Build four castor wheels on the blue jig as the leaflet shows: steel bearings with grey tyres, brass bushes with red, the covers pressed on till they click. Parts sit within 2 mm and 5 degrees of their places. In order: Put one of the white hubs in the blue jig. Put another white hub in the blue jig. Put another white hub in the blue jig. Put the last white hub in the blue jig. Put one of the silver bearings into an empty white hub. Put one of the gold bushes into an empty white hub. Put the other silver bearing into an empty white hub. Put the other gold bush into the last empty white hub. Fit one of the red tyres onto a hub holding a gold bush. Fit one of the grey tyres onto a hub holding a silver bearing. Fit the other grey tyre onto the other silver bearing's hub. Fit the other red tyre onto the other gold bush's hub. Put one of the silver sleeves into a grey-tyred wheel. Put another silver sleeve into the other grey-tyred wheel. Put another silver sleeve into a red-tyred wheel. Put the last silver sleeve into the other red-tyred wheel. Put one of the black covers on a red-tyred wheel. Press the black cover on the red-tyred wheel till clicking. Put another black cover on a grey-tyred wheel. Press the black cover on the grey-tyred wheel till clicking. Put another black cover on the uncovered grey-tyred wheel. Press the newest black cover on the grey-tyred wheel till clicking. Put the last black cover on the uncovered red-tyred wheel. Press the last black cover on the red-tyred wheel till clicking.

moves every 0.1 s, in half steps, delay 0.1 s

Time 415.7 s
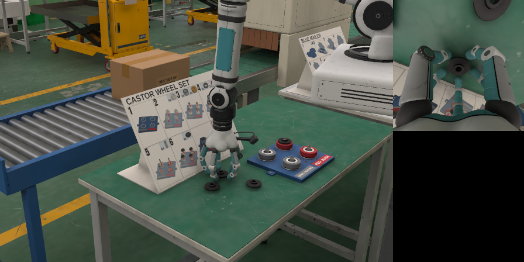C522 R520672588500600500410500456058t500463647i536488647m522530647r478530647l464489647e536509581

hold
Rt500502500i499501500m499499500r501498500l502500500
Rt500506500i495502500m497496500r503496500l505501500
hold
R502500501t500506500i495501500m497496500r503496500l505502500
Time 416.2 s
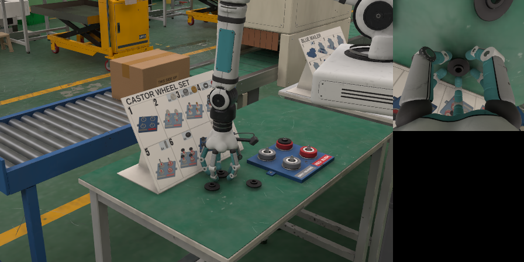C522 R520672588500600500410500456052t500467647i533489647m521528647r480528647l467489647e536509581

Rt500506500i495502500m497496500r503496500l505502500
Rt500505500i495502500m497496500r503496500l505502500
Rt500500499i495502500m499500500r500499500l505502500
Rt500503499i498501499m498498499r502497499l502501499
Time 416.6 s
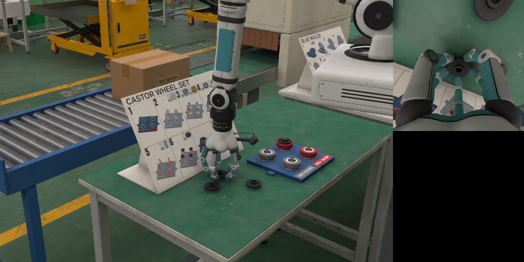C522 R520672589500600500410500456045t500471647i529491647m519525647r482525647l472491647e536509581

Rt500506497i494502497m495494497r505493497l507502497
Rt500509497i491503496m493491496r507491496l510503496
R503496500r507491496l509503496
R503478500
R503456503m494491496
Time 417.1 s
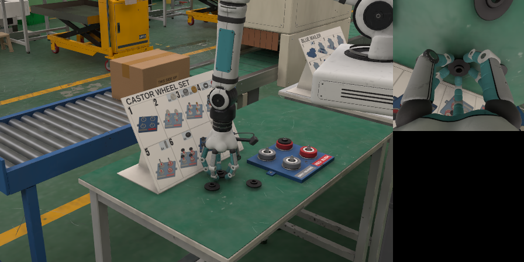C522 R520672588500600500410500456043t500472647i528491646m518525647r482524647l473491647e536509581

R515434510
R532424521
R553440533
R571462546
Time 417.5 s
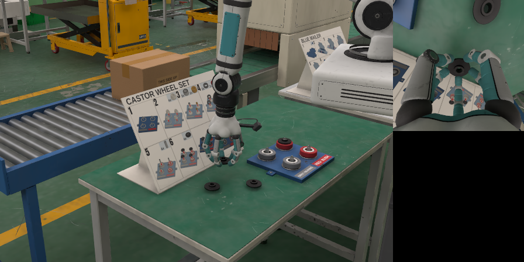C522 R523659591500600500410500456043t500472647i528491646m519525647r482525647l473491646e543496581

R578482554
R579494555
R582498555
R582500552
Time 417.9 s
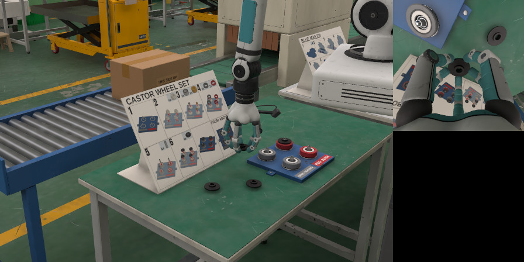C522 R539654602500600500410500456043t500472647i528491646m519525647r482525647l473491646e553491591

R576504547
R565508543
R549512532
R530512520
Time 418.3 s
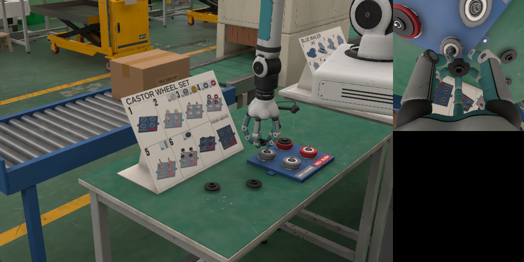C522 R556655612500600500410500456043t500472647i528491646m519525647r482524647l473491646e564491603

R514506509
R506500502
Rm492492496
hold
